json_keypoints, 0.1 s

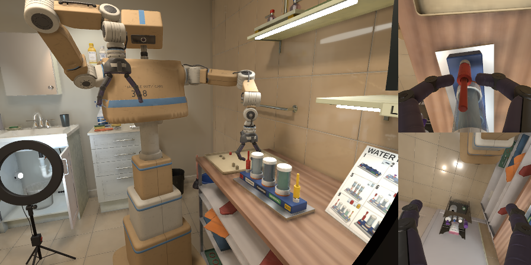R 294 -187 1235, 0 0 -100, 0 100 0, 126, tips 0 -74 146, 0 74 147. L 376 381 907, 0 -2 -100, 24 97 -2, 29, tips 0 23 130, 0 -22 130. Base. Camera 1134 -348 1286, -84 50 -22, 51 86 -2
{"right": {"points": [293.8, -186.7, 1355.0, 293.5, -259.7, 1234.9, 293.6, -113.6, 1235.0], "thumb": [0.0, -74.4, 146.1], "index": [0.0, 73.7, 146.7]}, "left": {"points": [376.6, 383.8, 1026.5, 382.3, 404.5, 906.0, 370.4, 357.4, 907.1], "thumb": [0.0, 23.1, 129.8], "index": [0.0, -22.1, 130.3]}, "base": [0.0, 0.0, 0.000]}

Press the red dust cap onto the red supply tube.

{"right": {"points": [293.7, -186.7, 1355.0, 293.3, -259.7, 1234.9, 293.5, -113.6, 1235.0], "index": [0.0, 73.6, 146.8]}, "left": {"points": [346.5, 399.6, 1030.4, 351.3, 417.0, 909.9, 341.1, 376.4, 910.9], "thumb": [0.0, 18.9, 128.2], "index": [0.0, -16.8, 128.1]}}
